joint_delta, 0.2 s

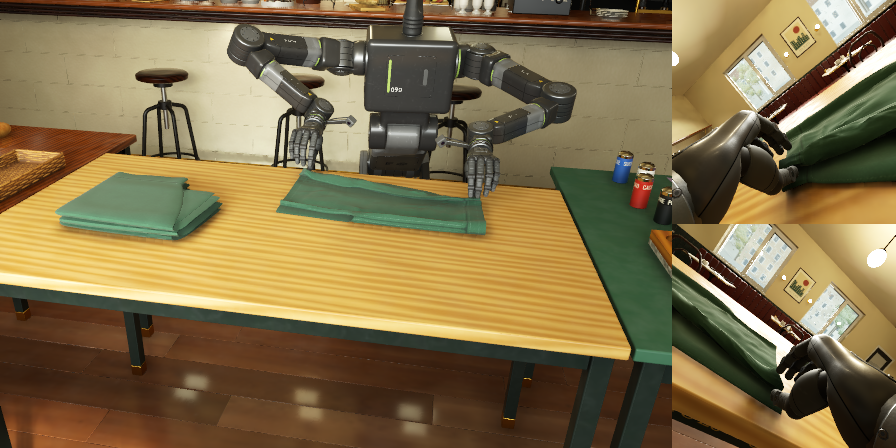R joints -54 118 31 134 -12 -74 122, 522 -293 815, 61 -9 -78, 78 -11 62, 23, tips 15 28 124, 21 66 126, 3 66 126, -13 66 122, -29 69 110. L joints 88 37 -94 94 -4 -49 93, 706 117 816, 63 -9 -77, -76 11 -64, 24, tips 15 -27 124, 21 -66 126, 5 -67 126, -13 -68 122, -29 -69 110. Torso joints 159. Base. Camera 2035 -177 1339, -91 -2 -42, -4 100 2

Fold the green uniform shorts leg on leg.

R509495498505509505493513t500493501i500505500m501506499r501506499l501505499 L501504501506502498498512t500505500i500494499m499494499r501496499l501495499 B500500500
